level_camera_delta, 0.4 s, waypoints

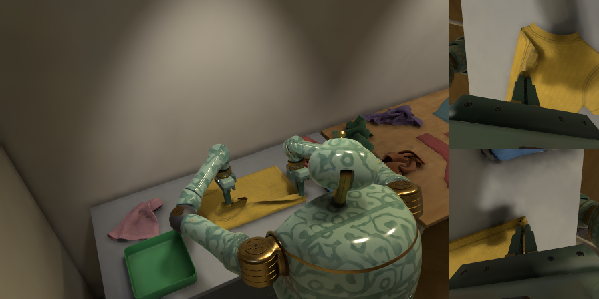R 263 1105 1012, 14 93 -34, 38 -37 -85, 5. L -46 1045 927, 10 97 -23, -39 26 89, 3. Base. Camera 1152, -4 64 77, 100 6 0

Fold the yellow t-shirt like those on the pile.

R496506510492500496502 L485528534495500498499 B500499500
